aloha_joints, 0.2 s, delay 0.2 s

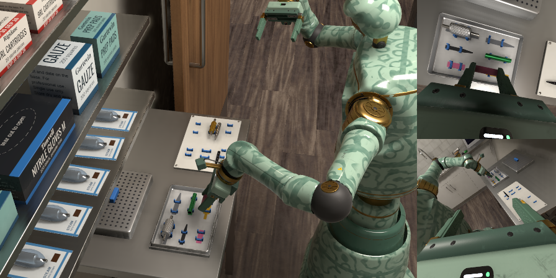R joints 67 34 -16 123 -108 106 -28, 407 -93 324, 4 88 -48, 96 -16 -21, 110. L joints 114 87 -116 124 -139 70 34, 472 418 60, 48 6 -87, 14 -99 1, 47. Torso joints 271. Camera 116 1461 1189, 24 -73 -63, -95 -32 0
[1.987, 1.520, -2.020, 2.161, -2.426, 1.230, 0.594, 0.43, 1.166, 0.594, -0.282, 2.149, -1.889, 1.851, -0.497, 1.00, 0.271]

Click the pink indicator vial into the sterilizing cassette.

[2.039, 1.754, -2.031, 2.097, -2.294, 1.204, 0.269, 0.34, 1.167, 0.595, -0.283, 2.148, -1.890, 1.851, -0.497, 1.00, 0.271]
